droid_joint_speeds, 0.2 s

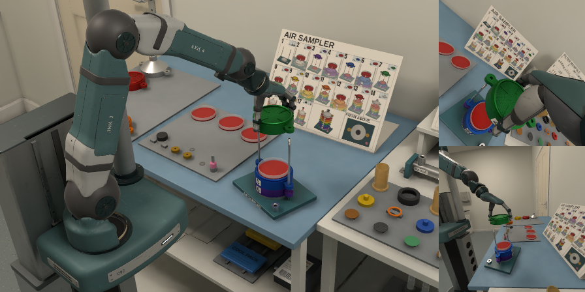R joints -83 12 113 18 0, 108 532 247, 0 0 -100, 11 99 0, 96, tips 14 -6 125, 21 112 120, 4 111 123. Torso joints 670. Base. Camera 965 -517 1085, -59 58 -56, 73 68 -6

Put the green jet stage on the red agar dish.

[0.01, 0.04, 0.12, -0.20, 0.04, 0.10, 0.000, 0.000, 0.000, 0.000, 0.000, 0.000, 0.000, 0.000, 0.000, 0.000, 0.000, 0.000, 0.00]
